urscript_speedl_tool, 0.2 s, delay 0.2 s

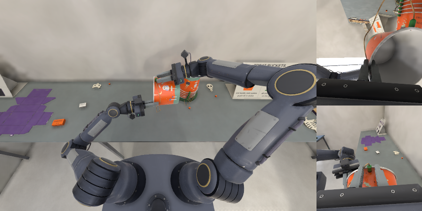R 5 391 450, -95 32 0, 0 1 100, 26. L -11 492 370, 97 4 24, -24 -1 97, 4. Base. Head 0 54. Camera 776, 0 81 58, 100 0 0

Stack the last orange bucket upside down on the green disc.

speedl(in_tool([0.000, 0.004, 0.002, 0.00, 0.00, 0.00]), a=5) # right
rq_move(194) # right
speedl(in_tool([0.000, 0.000, 0.000, 0.00, 0.00, 0.00]), a=5) # left
rq_move(255) # left
set_base([0.000, 0.000, 0.00])
set_head([0.00, 0.00])
